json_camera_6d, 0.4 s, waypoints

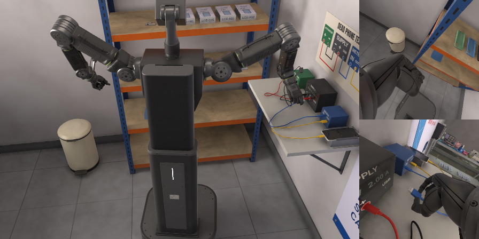R 618 -85 1684, 34 73 59, 10 60 -79, 5, tips 15 27 90, 16 51 92, 6 38 53, -9 36 47, -18 35 43. L -391 -193 1787, 82 33 47, 53 -14 -84, 0, tips 18 -37 68, 15 -40 105, 5 -37 63, -8 -33 56, -19 -32 50. Base. Camera 1026, -4 -80 -60
{"right": {"position": [0.618, -0.085, 1.684], "rotation": [0.933, -0.333, -0.134, 0.100, 0.600, -0.794], "gripper": 0.005, "thumb": [0.015, 0.027, 0.090], "index": [0.016, 0.051, 0.092], "middle": [0.006, 0.038, 0.053], "ring": [-0.009, 0.036, 0.047], "little": [-0.018, 0.035, 0.043]}, "left": {"position": [-0.391, -0.193, 1.787], "rotation": [0.206, -0.934, 0.291, 0.530, -0.143, -0.836], "gripper": 0.000, "thumb": [0.018, -0.037, 0.068], "index": [0.015, -0.040, 0.105], "middle": [0.005, -0.037, 0.063], "ring": [-0.008, -0.033, 0.056], "little": [-0.019, -0.032, 0.050]}, "base": [0.000, 0.000, 0.000]}

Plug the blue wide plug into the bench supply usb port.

{"right": {"position": [0.631, -0.074, 1.694], "rotation": [0.985, -0.175, 0.009, 0.114, 0.604, -0.789], "gripper": 0.000, "thumb": [0.018, 0.043, 0.081], "index": [0.018, 0.036, 0.083], "middle": [0.006, 0.037, 0.054], "ring": [-0.009, 0.036, 0.047], "little": [-0.018, 0.034, 0.043]}, "left": {"position": [-0.390, -0.193, 1.787], "rotation": [0.206, -0.935, 0.290, 0.530, -0.143, -0.836], "gripper": 0.000, "thumb": [0.018, -0.037, 0.068], "index": [0.015, -0.040, 0.105], "middle": [0.005, -0.037, 0.063], "ring": [-0.008, -0.034, 0.056], "little": [-0.019, -0.032, 0.051]}, "base": [0.000, 0.000, 0.000]}
